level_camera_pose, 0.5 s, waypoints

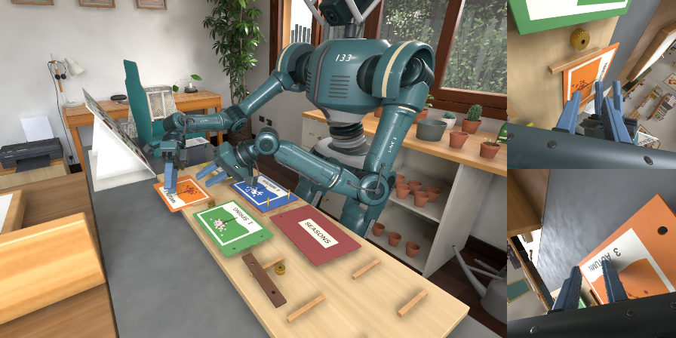R -243 373 676, 2 68 -74, -2 74 68, 30. L -141 349 678, -83 55 6, -53 -77 -35, 30. Base. Camera 423, -1 43 90, 100 1 0
R439593419502568426498574568030 L465587419417555506447423465030 B500500500

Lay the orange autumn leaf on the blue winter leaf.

R435594416502568426498574568030
